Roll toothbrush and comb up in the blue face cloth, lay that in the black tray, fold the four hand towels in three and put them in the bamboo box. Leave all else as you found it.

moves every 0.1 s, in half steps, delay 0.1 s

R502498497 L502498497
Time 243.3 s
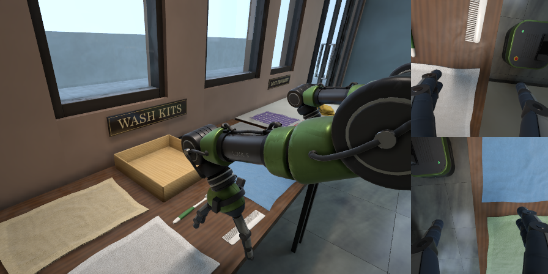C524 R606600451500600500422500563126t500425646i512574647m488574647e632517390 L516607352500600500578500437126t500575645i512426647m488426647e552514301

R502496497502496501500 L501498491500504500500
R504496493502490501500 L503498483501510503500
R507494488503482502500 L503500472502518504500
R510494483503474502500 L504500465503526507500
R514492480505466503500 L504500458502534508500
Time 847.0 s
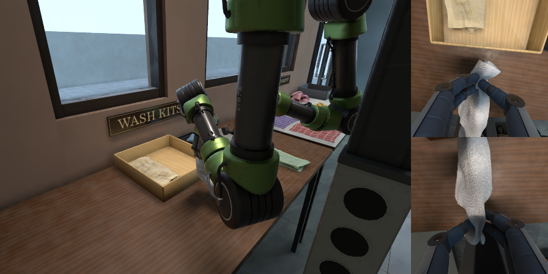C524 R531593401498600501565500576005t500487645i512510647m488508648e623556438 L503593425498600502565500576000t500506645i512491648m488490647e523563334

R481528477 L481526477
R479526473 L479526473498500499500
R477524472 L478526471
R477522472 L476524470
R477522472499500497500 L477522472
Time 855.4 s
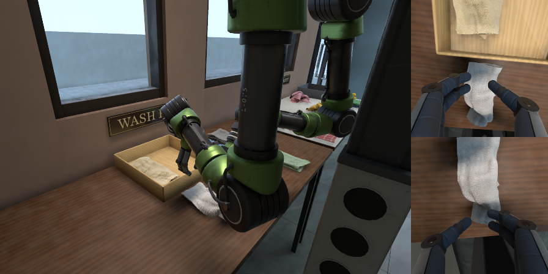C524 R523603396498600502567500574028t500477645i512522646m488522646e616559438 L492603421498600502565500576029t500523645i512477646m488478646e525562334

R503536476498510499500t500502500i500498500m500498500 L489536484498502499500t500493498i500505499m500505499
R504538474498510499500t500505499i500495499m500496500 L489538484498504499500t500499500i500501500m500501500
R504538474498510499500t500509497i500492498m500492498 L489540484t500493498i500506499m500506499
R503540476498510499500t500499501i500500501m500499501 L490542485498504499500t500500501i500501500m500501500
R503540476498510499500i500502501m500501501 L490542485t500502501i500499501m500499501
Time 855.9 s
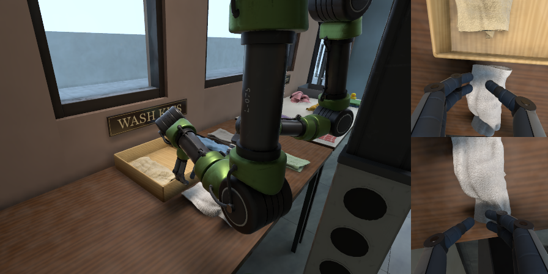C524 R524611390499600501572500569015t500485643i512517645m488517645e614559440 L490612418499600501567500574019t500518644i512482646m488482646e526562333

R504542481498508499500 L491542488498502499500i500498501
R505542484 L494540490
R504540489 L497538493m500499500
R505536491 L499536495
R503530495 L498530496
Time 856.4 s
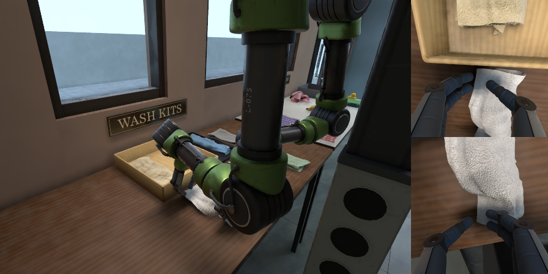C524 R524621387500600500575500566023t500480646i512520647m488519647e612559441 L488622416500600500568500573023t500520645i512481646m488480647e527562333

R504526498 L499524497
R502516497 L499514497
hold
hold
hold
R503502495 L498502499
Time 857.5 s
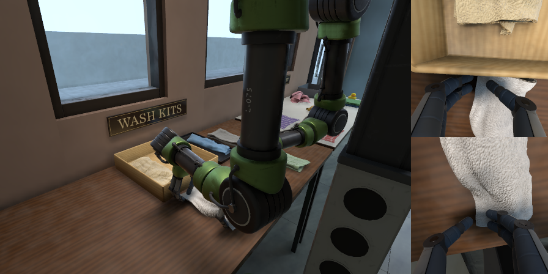C524 R525625384500600500575500566023t500480646i512520647m488521647e611560441 L487626415500600500568500573023t500521645i512481646m488480647e526562334

R502506497
hold
Rm500499500 Lt500501501
L501502498500500500500
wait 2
Ri500501500
L500504500
Rm500499501
R500504500
hold
Rm500499500
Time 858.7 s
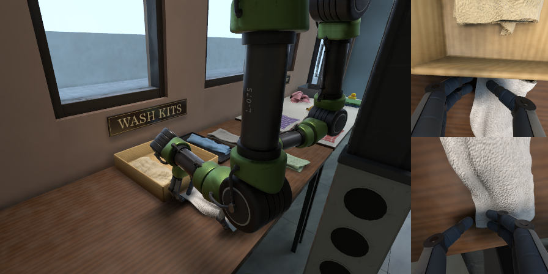C524 R525626383500600501575499566023t500480646i512520646m488520647e610560441 L487627415500600500568500573023t500521645i512481646m488480647e526562334

Ri500501501 Lt500502500
hold
Rm500499500
Lt500502501
R501502498m500499499
hold
Rm500499499
R500502500m500499500
R500502500502500497500 L501504498501500498500
R500504500506500494500i500501501 L499504497504500498500
R498504499510500487500 L499506497508500495500
R499506497514500485500 L499506497510500492500t500503501
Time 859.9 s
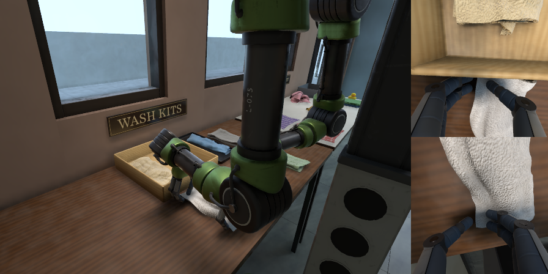C524 R525626383502600503575496566023t500480646i512520647m488519646e609560441 L486627415501600502568498573023t500521645i512481646m488480647e526562334

R499506497516500481500i500502501m500500501 L499506497511500490500
R499508497516502481500 L499506497511498490500
R498506499514502485500m500501500 L500506500510500492500
R500506500510500487500m500501500 L500506500506500494500
R502504501507500492500
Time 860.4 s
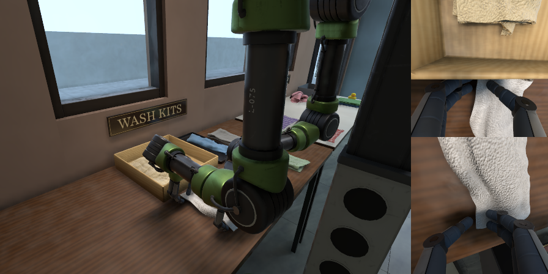C524 R525627383515598513574480564023t500480646i512520647m488519647e601562436 L486627415508599510567487573023t500521645i512481646m488480647e528562334

L503504499501500498500
Lt500502502
Rt500499500m500501500
hold
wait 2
Ri500502500 Lt500503500
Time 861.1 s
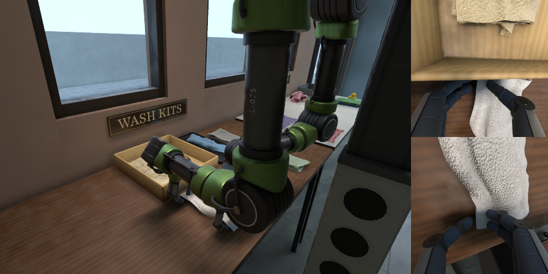C524 R525627383517597515573477564023t500479645i512520646m488520646e599562434 L486627415510599511567485573024t500521646i512481646m488480647e528562334

Rt500499500
R503504502
L503502499
Ri500502501
hold
Rt500498501
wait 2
Rt500504500i500496500m500496500 L501504498t500496500i500505500m500505500
R502504501i500495500 Lt500495500
Rt500505500m500495500 Lt500495500i500505500m500505500
R498504499t500504500i500495500m500495500 L499504497t500499500i500505500m500505500
Rt500504500i500494500m500495500 L498506496i500505500m500505500
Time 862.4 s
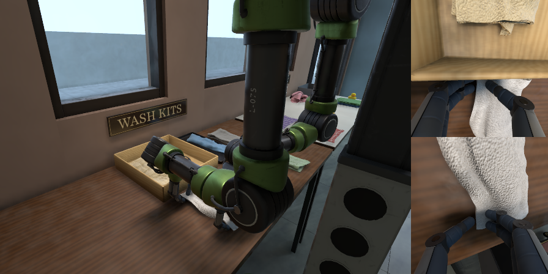C524 R525627383517597516573477564016t500484645i512518647m488517647e599562434 L486627415510599511567485572016t500519646i512486647m488485647e528562334

R498506496t500505500m500495500 Li500505500m500505500
Rt500505500i500499499m500494500 L499506495i500505500m500505500
R499506497t500505500m500494500 Li500505500m500505500
Rt500505500m500494499 Li500505500m500505500
Rt500505500i500498500m500493499 L499506497i500505500m500506500
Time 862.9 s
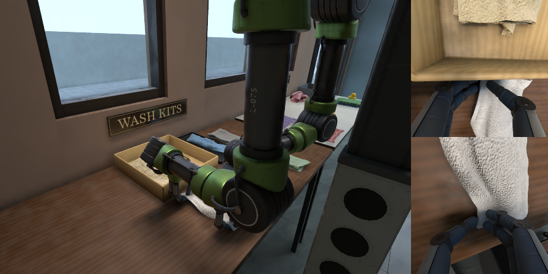C524 R525627383517597516573477564010t500489646i512520647m488512648e598562434 L486628415510599511567485572012t500521646i512492647m488492647e528562334

R500504500t500506500i500499500m500493499 Li500506500m500506500
Rt500506499m500493499 Li500506500m500506500
Rt500501499m500493499 Lt500493498i500504498m500505498
R502506501m500493499 Lt500481493i500512494m500514493
Rt500500499m500492499 Lt500470486i500519488m500521487
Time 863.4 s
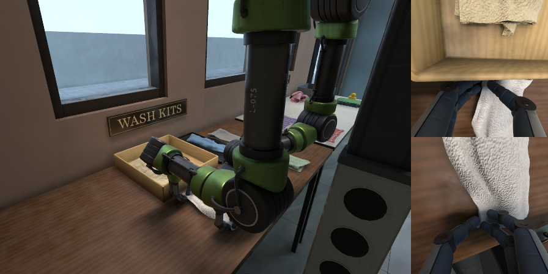C524 R524627382517597516573477564006t500491646i512521647m488508648e598562434 L486628415510599511567485572006t500521646i512498647m488497647e528562334

Rt500513494i500491497m500490495 Lt500471485i500520488m500520488
Rt500523488i500482493m500483490 Lt500474486
Rt500529482i500476490m500476486
Rm500476486
Ri500485494
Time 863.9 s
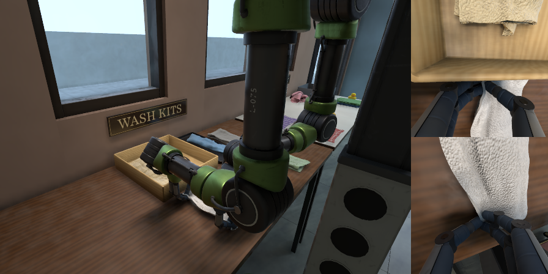C524 R524628382517597515573477564000t500497643i512512644m488506647e598562434 L486628415510599511567485572000t500515643i512499645m488501644e528562334

R503504502t500523485 Lt500475487
hold
Rm500477487
R503498502499498502500 L501498498
R503490502498498503500 L503490499497498501500
R505480503497496505500 L504480500496498502500
R507470504496496507500 L506470501495498504500
R508464507495494509500 L507462504496498507500
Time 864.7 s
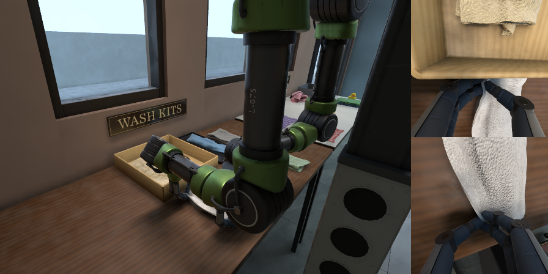C524 R525625383515598514573479565000t500498643i512512644m488506646e601562435 L486626415509599510567487573000t500515643i512499645m488501644e528562334

R508458507494494510500 L510458506496498507500
R508456510492494509500 L511456509494498506500
R510454511490494508500 L513454510495498504500
R511454513490494508500 L512454512493498503500
R512454514490494508500 L512454514493498503500
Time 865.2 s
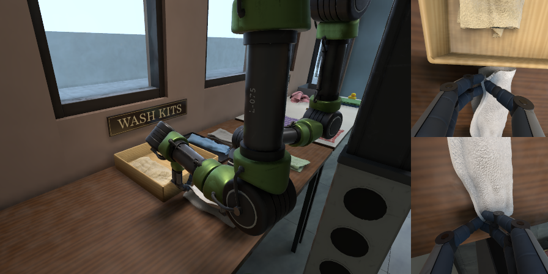C524 R526617384508599510571487569000t500498643i512512644m488505646e606561439 L488617416505600506566492575000t500515643i512499645m488501644e528562333

R512454514491494507500 L511454516494498506500
R512454514491492507500 L512454514494498506500
R512454514491492507500 L513454513494498506500
R512456514491494507500 L513452513493498503500
R512454512492496505500 L512452512
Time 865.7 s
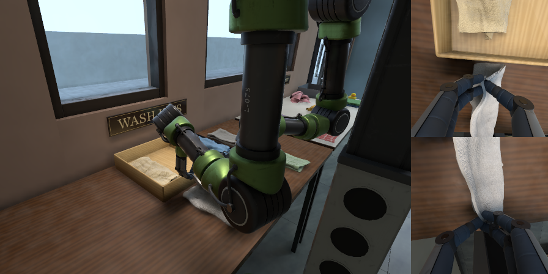C524 R528607387502600503568496573000t500498643i512512644m488505646e613559441 L490607419501600502565498576000t500515643i512499645m488501644e526562334

R508454510495496504500 L510452511496500502500
R507454509 L508452510
R507454509502498501500 L507452509501500503500
R508454507 L507454509
R506452506502498501500 L505454508
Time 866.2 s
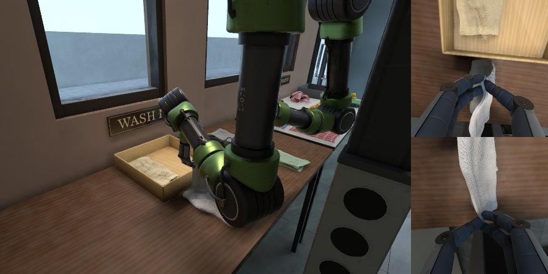C524 R530596390499600500566500575000t500498643i512512644m488505646e617558442 L492596422499600500565501576000t500515643i512499645m488501644e523563337

R504456505 L505456508
R504460505 L506460506
R504466505 L506466506
R504470505502500501500 L504470505
R503480502 L503478502
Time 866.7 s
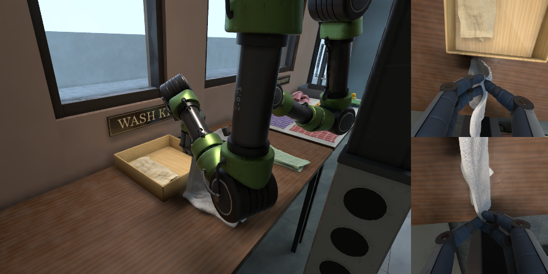C524 R531587391499600500565501576000t500498643i512512644m488505646e616558441 L493588423499600500565501576000t500515643i512499645m488501644e521563340

hold
hold
L501500498502500501500
hold
hold
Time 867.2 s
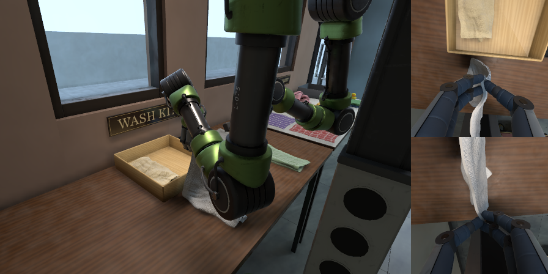C524 R531585392498600501565500576000t500498643i512512644m488505646e616558441 L493585424499600500565501576000t500515643i512499645m488501644e521563341

hold
R501498498 L501498498
R501490498e500492500 L501490498e499492502
R501478498e500478500 L501476498e499478502
R501462498e501462498 L500460500e499462502
R503448499e498452499 L503446499e498452503
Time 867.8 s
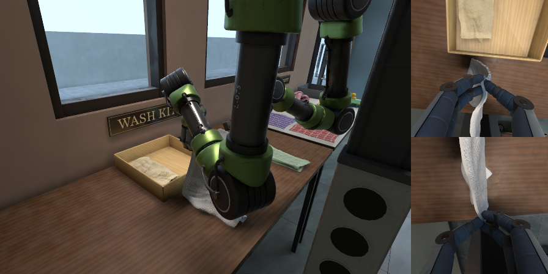C524 R531583392498600501565500576000t500498643i512512644m488505646e616555441 L493583424499600501565500576000t500515643i512499645m488501644e521560341

R503438499e497450498 L503438499e497448505
R501440498e497450498 L501440498e498448503
R501444498e498450499 L501446498e499448502
R501446498e498450499 L501448498e499450502
R501452498e501450498 L501452498e500450500
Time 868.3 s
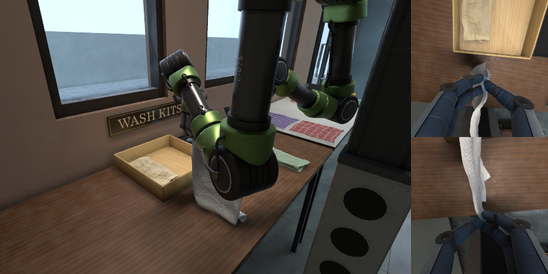C524 R531571392498600501565500576000t500498643i512512644m488505646e615546441 L493571424498600501565500576000t500515643i512499645m488501644e521551341

R501450498e501450498 L501450498e499450502
R501450498e501450498 L501450498e499450502
R501450498e501450498 L501450498e499450502
R501452498e503450499 L501452498e500450500
R503456499e503448499 L501454498e501450498
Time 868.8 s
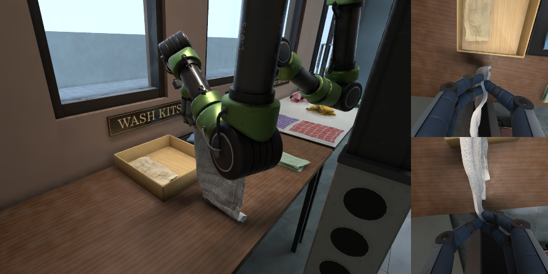C524 R531560392498600501565500576000t500498643i512512644m488505646e615536441 L493560424499600501565500576000t500515643i512499645m488501644e521540341

R503462499e506448501 L503462499e502450497
R501476498e506462501 L503474499e502462497
R501488498
L501496498
hold
